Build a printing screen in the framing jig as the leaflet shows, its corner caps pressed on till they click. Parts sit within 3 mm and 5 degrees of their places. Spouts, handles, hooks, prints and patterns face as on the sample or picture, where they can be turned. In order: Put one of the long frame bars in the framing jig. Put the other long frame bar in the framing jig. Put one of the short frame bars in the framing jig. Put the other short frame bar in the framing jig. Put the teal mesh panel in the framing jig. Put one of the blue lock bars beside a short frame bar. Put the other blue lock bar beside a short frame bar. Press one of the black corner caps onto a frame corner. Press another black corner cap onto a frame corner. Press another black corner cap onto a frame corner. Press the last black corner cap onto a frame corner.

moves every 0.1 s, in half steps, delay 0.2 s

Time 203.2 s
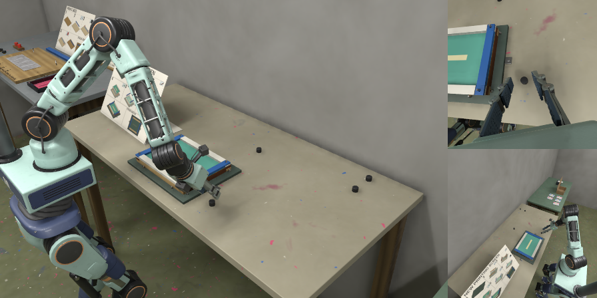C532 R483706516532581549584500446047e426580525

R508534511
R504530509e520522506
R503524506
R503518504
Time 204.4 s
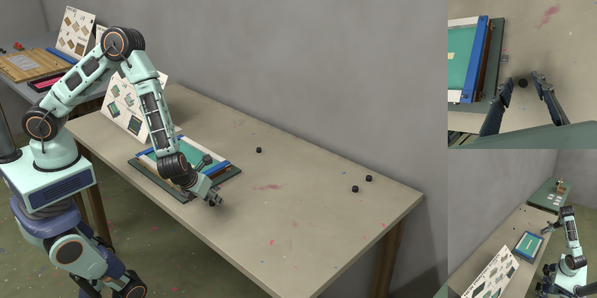C532 R485716519532581549584500445037e432586525

hold
hold
hold
hold
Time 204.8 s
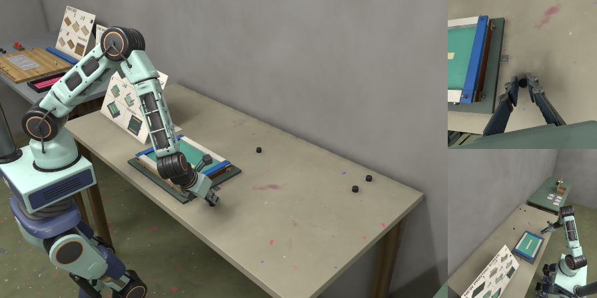C532 R485716519532581549584500445020e432586525

R500486500
R500470500
R493450505500498500500
R483438511500492500500
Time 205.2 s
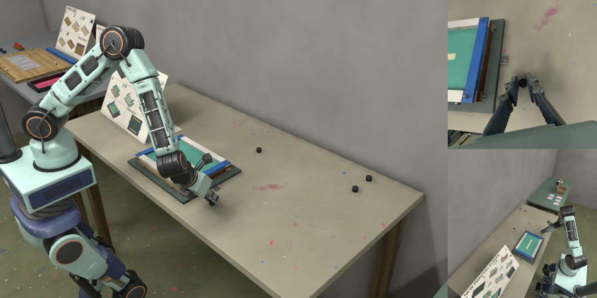C532 R485713519532581549584500445020e430584526

R458436525500484500500
R435444538500478500500
R424458546502476501500
R427472545501476503500
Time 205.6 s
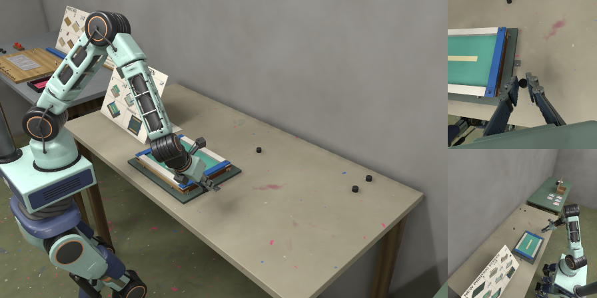C532 R476700524528581551589499454020e419574529

R438486538501480503500
R451498529502484501500
R470516518502488501500
R486528509e522514505
